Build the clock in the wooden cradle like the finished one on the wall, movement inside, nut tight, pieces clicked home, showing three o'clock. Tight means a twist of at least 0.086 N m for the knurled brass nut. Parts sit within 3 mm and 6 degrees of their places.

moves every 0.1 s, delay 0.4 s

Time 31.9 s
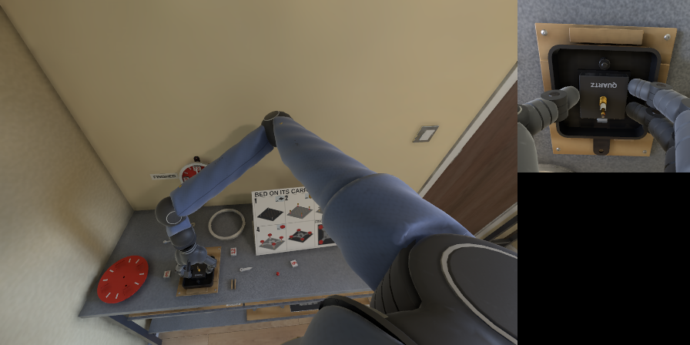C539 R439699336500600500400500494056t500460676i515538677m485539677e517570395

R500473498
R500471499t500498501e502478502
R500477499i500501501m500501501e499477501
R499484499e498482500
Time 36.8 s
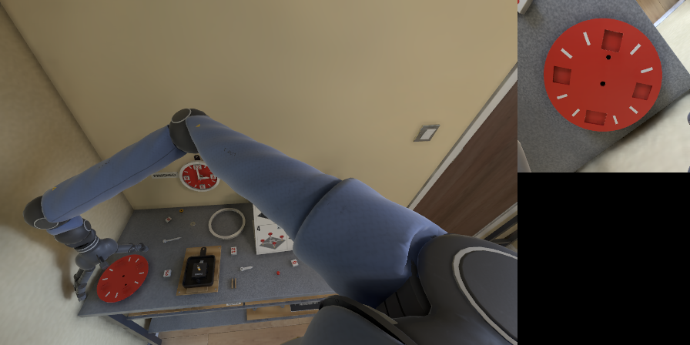C539 R365687329501600500434501425153t500389664i515610665m485610665e457558365

R500504499
hold
hold
hold
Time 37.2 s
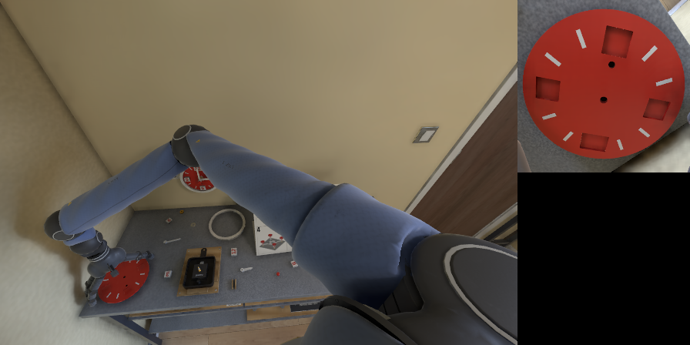C539 R365702329500600500434500425153t500389664i515610665m485610665e456567363

hold
Rt500505504i500495504m500496503
Rt500513509i500487509m500489508
R500499500t500513509i500487509m500489508
Rt500513508i500487508m500489508
Rt500498499i500499500m500489507
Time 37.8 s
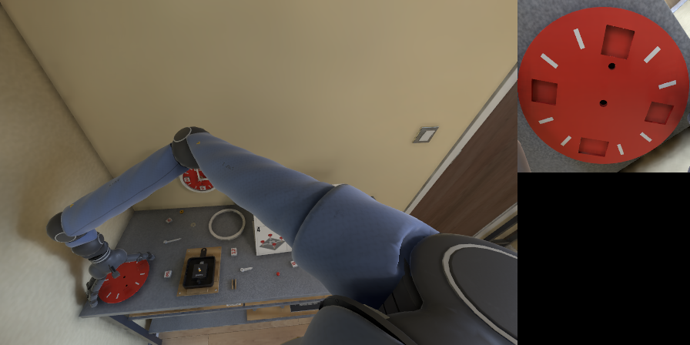C539 R365703329500600500434500425153t500389664i515610665m485610665e456568363

Rt500503501i500496502m500499500
R501500499t500512505i500490504m500494501
Rt500522509i500486506m500490503
Rt500521509i500484507m500487505
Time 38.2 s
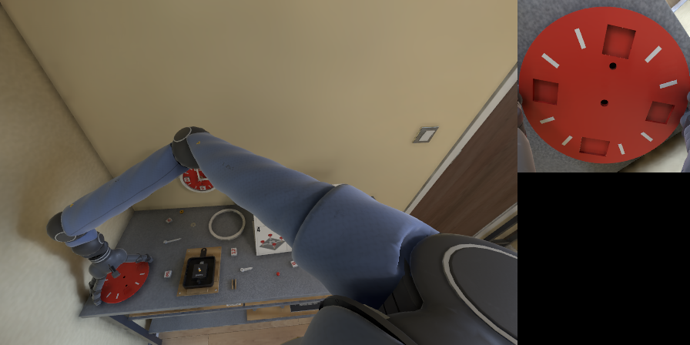C539 R365703330500600500434500425153t500399672i515601673m485601672e456568363

hold
Ri500483507
hold
hold
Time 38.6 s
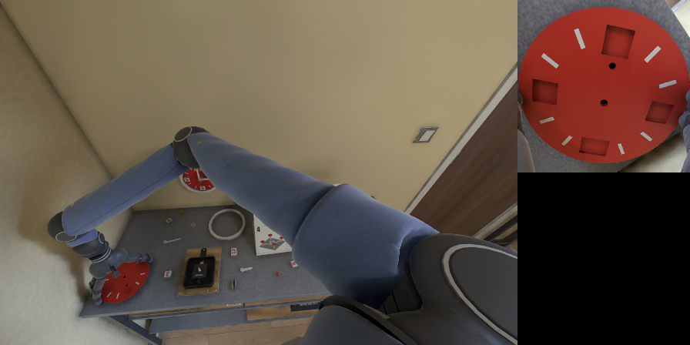C539 R365703330500600500434500425153t500401672i515599673m485599672e457568363

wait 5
R500498499
R500496499
R500493499
R501488499
R505483500500501500500
R512479500500503500500
R524476501500506500500e518484517
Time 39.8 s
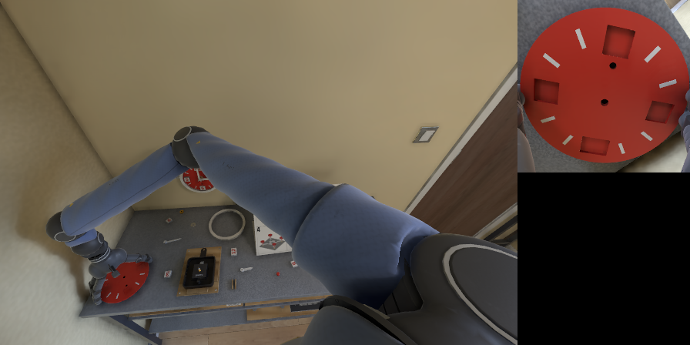C539 R365702330500600500434500425153t500401672i515599673m485599672e456568363

R535476502500508500500
R543479503500510500500
R548484503499511499500
R551488504499511499500
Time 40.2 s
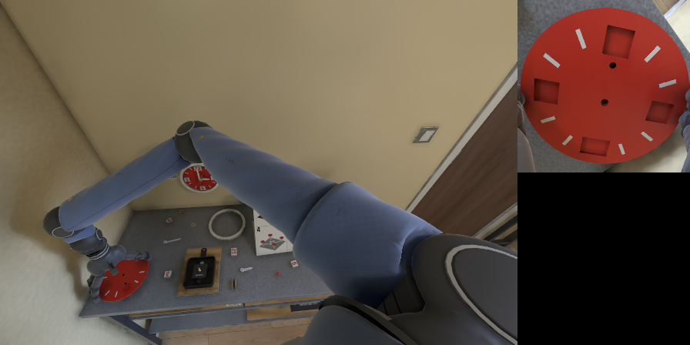C539 R368696330500600500432500426153t500401672i515599673m485599672e459564366

R551491504500512499500e540497524
R551494503500512499500e538499521
R551495502500512499500e540500520
R551497503499512499500e542502519
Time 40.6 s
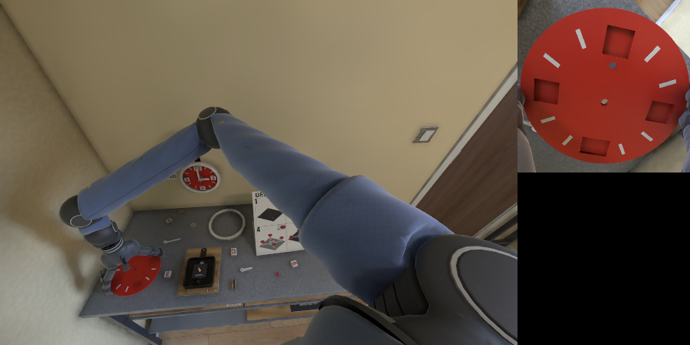C539 R384688331499600500423500437153t500401672i515599673m485599672e473559377

R551499503499512499500e542504517
R550502503500512499500e540503515
R548504503500512499500
R544508502500510499500
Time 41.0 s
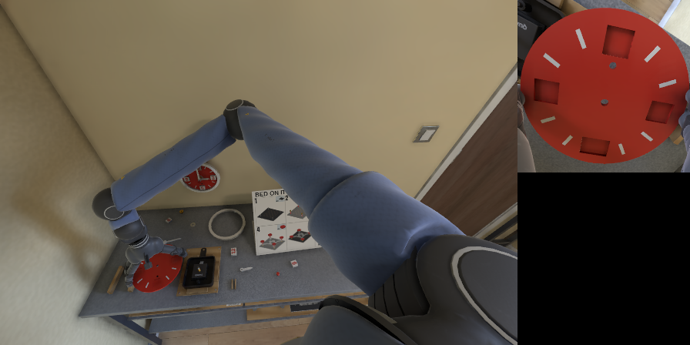C539 R406685333499600500413499451153t500401672i515599673m485599672e491558387

R538509502500508499500
R526510500500506499500
R513508500
R504503499500501499500
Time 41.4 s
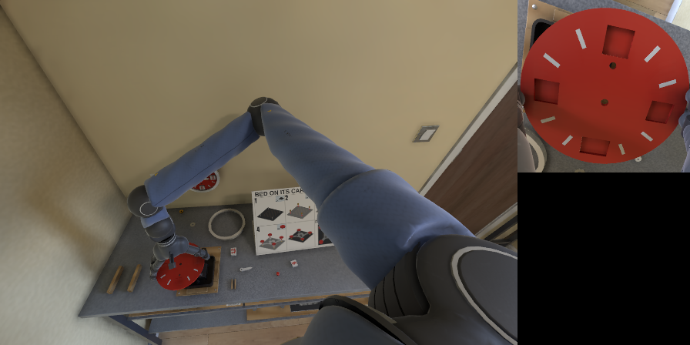C539 R425685335499600500406499466153t500401672i515599673m485599672e508559394

hold
hold
R499500499
R499501499499500499500
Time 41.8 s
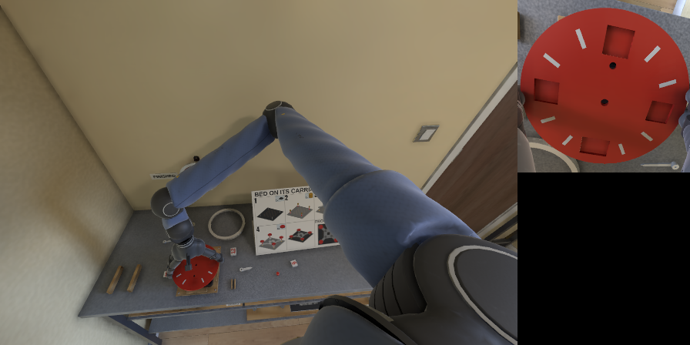C539 R439689336500600500403500477153t500401672i515599673m485599672e518562396

R499505499
R499509498499500500500
R500513498499500500500e503508500
R500515499
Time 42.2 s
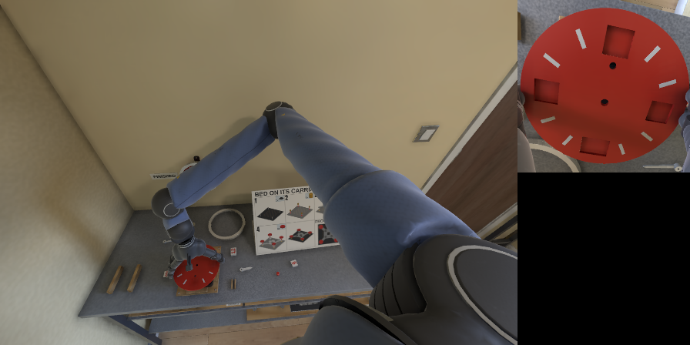C539 R440690336500600500403500477153t500401672i515599673m485599672e518563396

R500515499
R500514498
R500508499
R500504499
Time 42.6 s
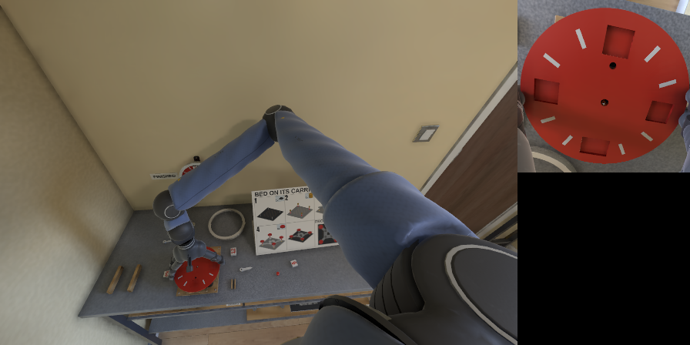C539 R440694336501600498403501477153t500401672i515599673m485599672e518566396

hold
hold
hold
R499499499t500514505i500487505m500490504
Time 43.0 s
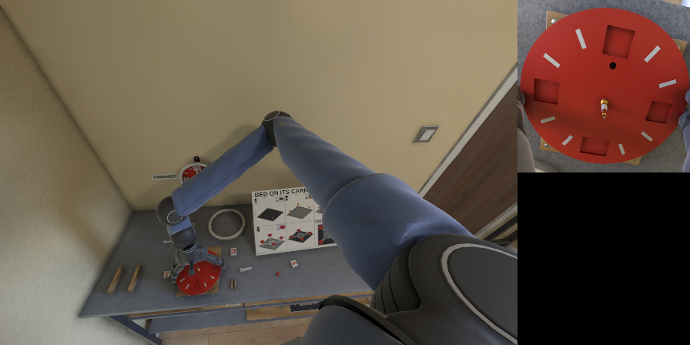C539 R440700336501600498403501477153t500401672i515599673m485599672e517570395

Rt500504502i500496502m500497502
Rt500499500i500501500m500501500
R500498498t500498499i500502498m500502498
Rt500498498i500503498m500503497
Rt500497497i500504497m500504496
Rt500490492i500509493m500510493
Rt500491494m500507496
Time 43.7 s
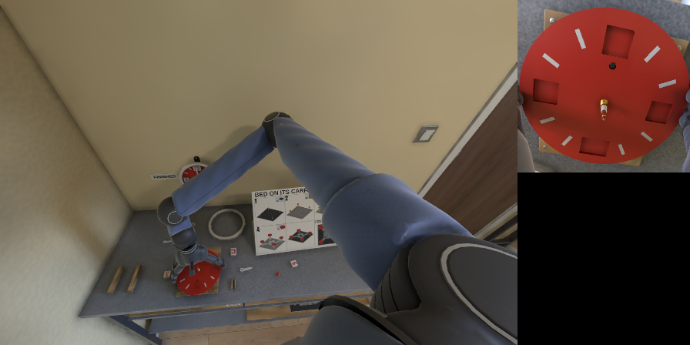C539 R439701336501600498403500477153t500399671i515601672m485600672e517571395

Rt500494496
hold
hold
hold
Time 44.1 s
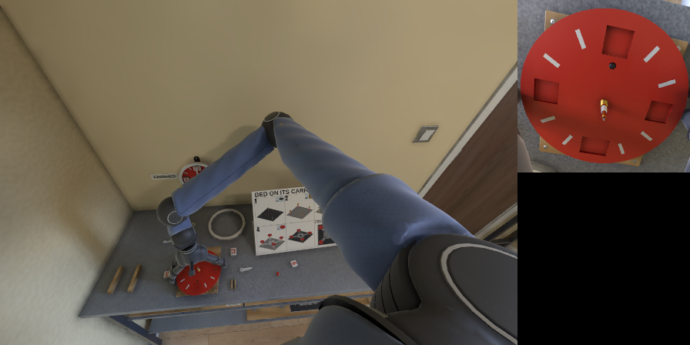C539 R440701336501600498403500477153t500394667i515605669m485606667e517571395

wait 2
R500495499
R500490499
R500481499
R500475499
R499475499e503481503
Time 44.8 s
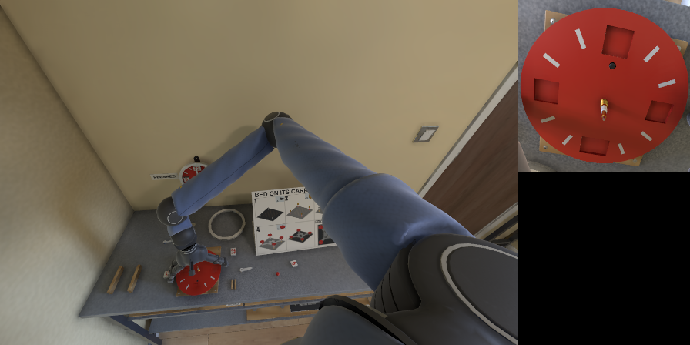C539 R440701336501600498403501477153t500388663i515611664m485610665e517571395

R499480499e502485502
R499488499
hold
hold
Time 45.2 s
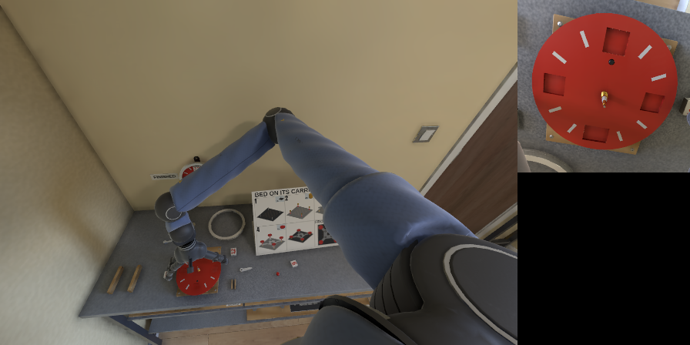C539 R440696336501600498403500477153t500388663i515611664m485610665e518566396

hold
Rt500503502i500497503m500498502
R500499498t500509507i500491507m500491506
Rt500515511i500484511m500485511
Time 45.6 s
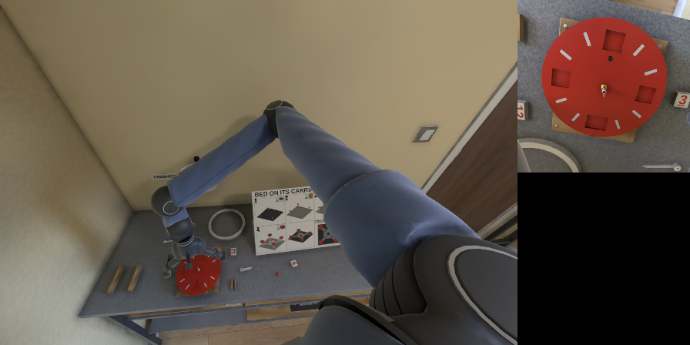C539 R439689336501600498403500477153t500388663i515611664m485610665e518562397

Rt500516511i500483511m500484511
Rm500488507
Rt500506503
hold
hold
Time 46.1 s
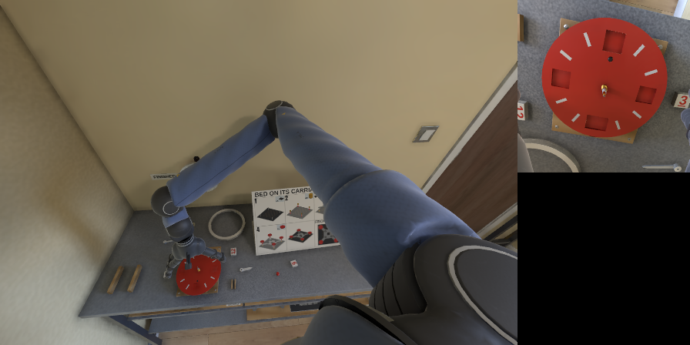C539 R440689336501600498403501477153t500397670i515602671m485602671e518562396

R497497507505500507500t500504500i500495500m500495500
R494495518511500514500t500512500i500488500m500487500
R489493533515500519500i500489500m500488500
R483492544517500520500t500509499i500490499m500489499e540502507
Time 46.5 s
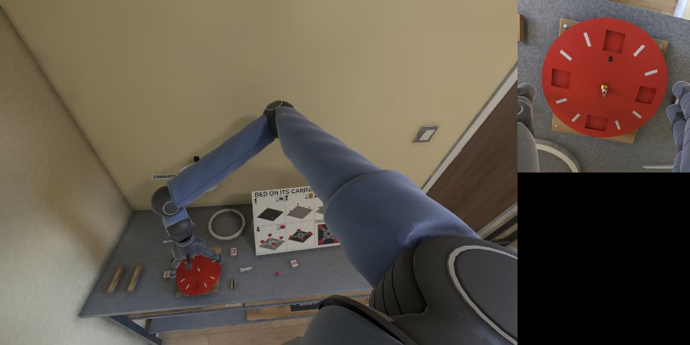C539 R440689336501600498403501477153t500408677i515591678m485591678e518562396

R480492551518501519500t500507500i500489500m500488500e539505506
R478492555517501516500t500506500i500489500m500488500e537509504
R477493557511501509500t500506500i500488500m500487500e527503503
R477495559504500500500t500507499i500489499m500488500e510495501
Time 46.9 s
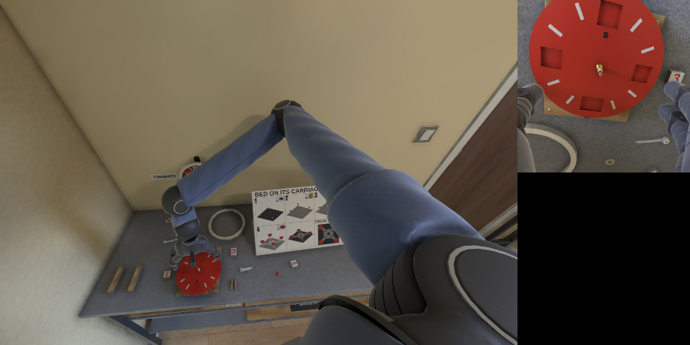C539 R436688344484598511404487476138t500419677i515580679m485579678e527562398

R475499559495500491500t500508499i500489499m500488500e490490500
R475504556488501485500t500508500i500488500m500487500e471488498
R478509547484501482500t500509500i500487500m500488497e458495495
R484515535483500482500t500510500i500487495m500488491e451503492
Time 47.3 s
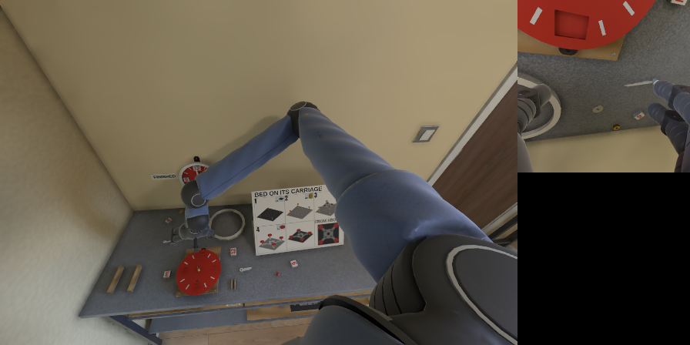C539 R426685368465588530408472473116t500427677i515566678m485564678e538563400

R491514520485500485500t500510500i500488490m500487484e454505491
R495508509489500489500t500510500i500487484m500488486e463507492
R499504501494500493500t500510499i500489488m500491492e479506494
Rt500512490i500496493m500497497
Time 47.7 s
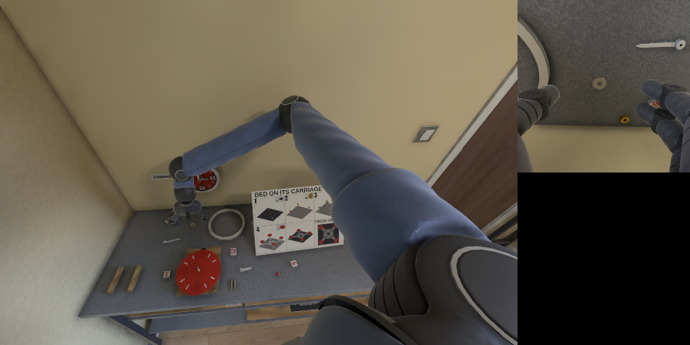C539 R417687391483597517404487476091t500437677i515551678m485548677e528559398

Rt500512485i500498498m500497499
R500500499t500512485i500497499
Rt500509493i500499500m500499500
Rt500501503i500497499m500497499
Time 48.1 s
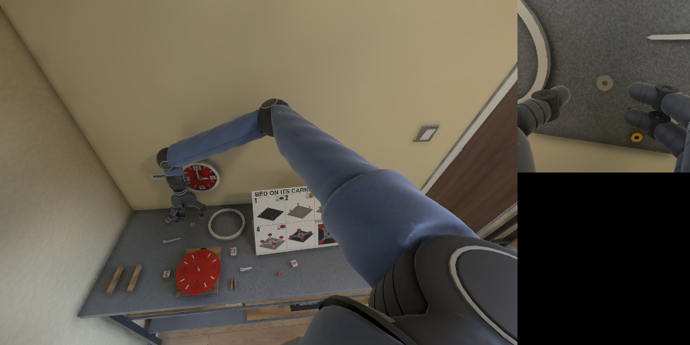C539 R415692396500600499403500477061t500450676i515534662m485532661e514560395

Rt500502504i500493498m500494498
Rt500498500i500499500m500500501
Rt500502495m500502501
R499502498
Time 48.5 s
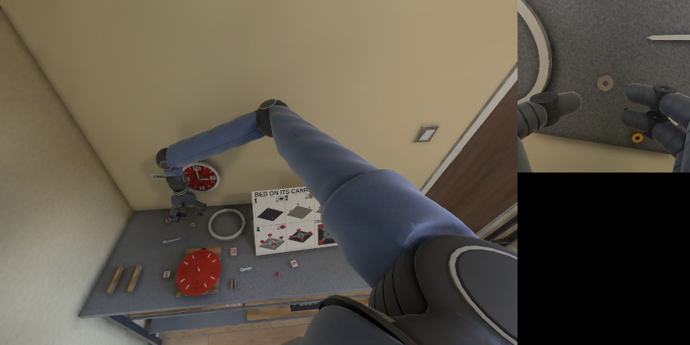C539 R415692397500600500403500477043t500465661i515531660m485530660e513560395

R499509498t500502497
R499519499t500502499
R498526499501500500500
R498527499
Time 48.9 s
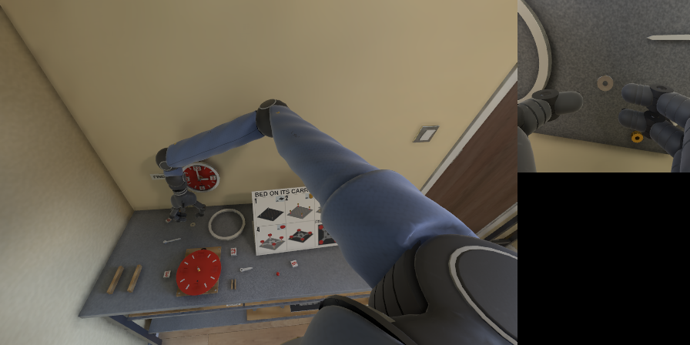C539 R415692397500600500403500477040t500466661i515528660m485528660e513560395

R499523498
R500515499
R500508498
R500502499
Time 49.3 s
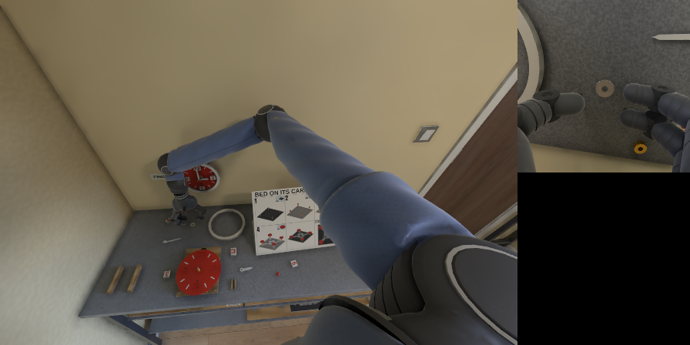C539 R414700397501600500403501477038t500469659i515529660m485529660e511566394

R500502499
Ri500501501m500501501
hold
hold
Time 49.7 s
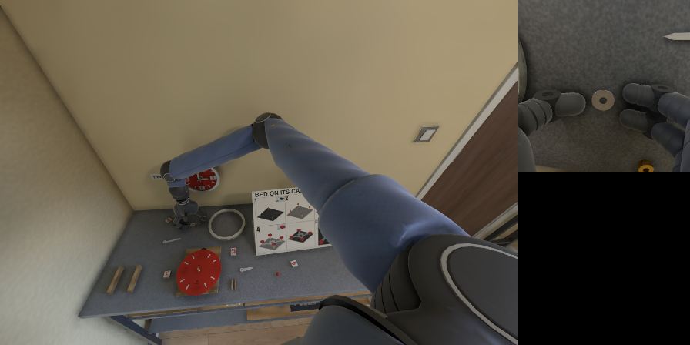C539 R414707397500600500403500477038t500469659i515529659m485529659e510571393

Rt500505500i500496501m500496501
hold
R501501500i500496501m500496501
Rt500503501i500496501m500496501
R501501499i500496501m500496501
Rt500502501i500496501m500496501
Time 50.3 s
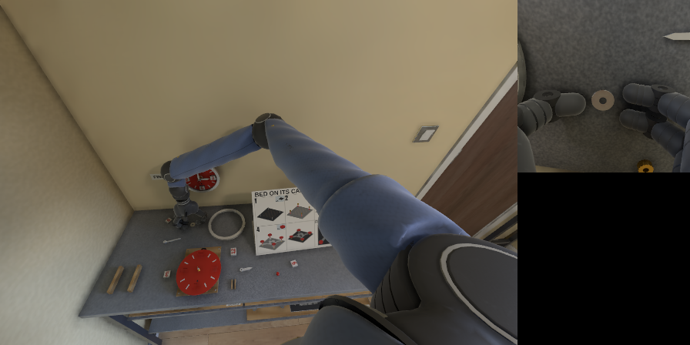C539 R414707397500600500403500477036t500470658i515528659m485528659e510571393

Rt500503500i500495500m500495500
Rt500503500i500495500m500495500
Rt500504500i500495500m500495500
Ri500496500m500496500
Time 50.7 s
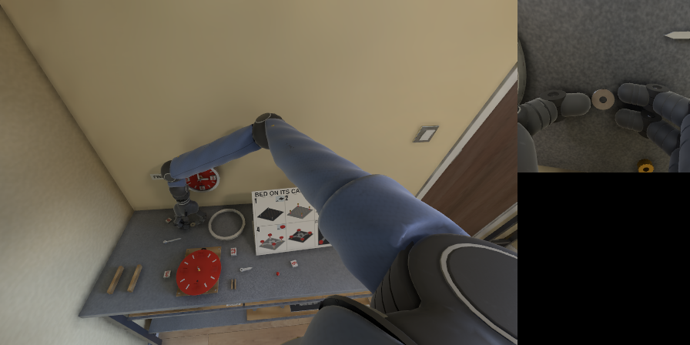C539 R414707397500600500403500477026t500475659i515523660m485523660e510571393

Rt500504501i500496501m500496501
Rt500499500i500501500m500496500
Rt500500499i500500499m500500499
Rt500502498i500499499m500499499
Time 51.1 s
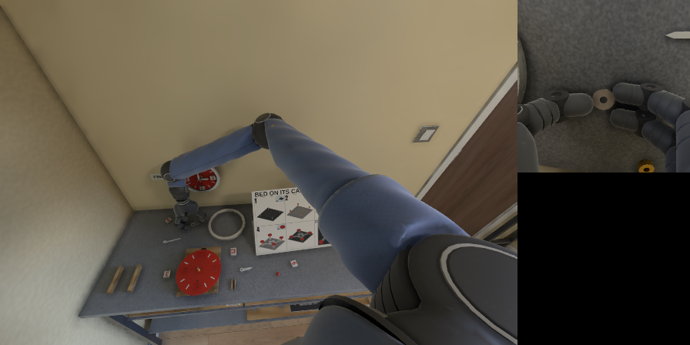C539 R414707397500600501403500477019t500477658i515518659m485518659e510571393

hold
Ri500498500
Rm500499500
hold
